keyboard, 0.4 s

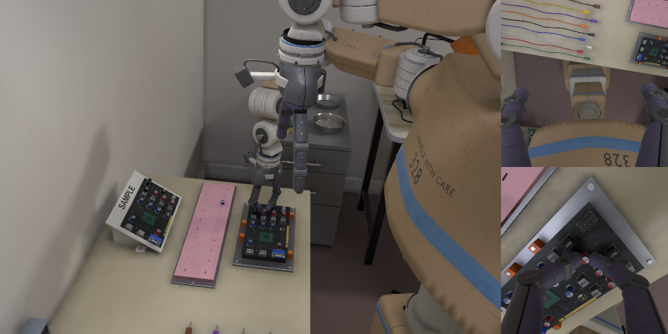R 83 805 1056, 0 100 0, 77 0 63, 5, tips 0 -10 146, 0 11 147. L 80 378 630, 0 100 0, -11 0 99, 126, tips 0 75 146, 0 -74 147. Base. Camera 848, 3 54 84, 100 -6 0

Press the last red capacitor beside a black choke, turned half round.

R> d1 f4 w1 x5 thumb 0 16 -11 index 0 -23 -18
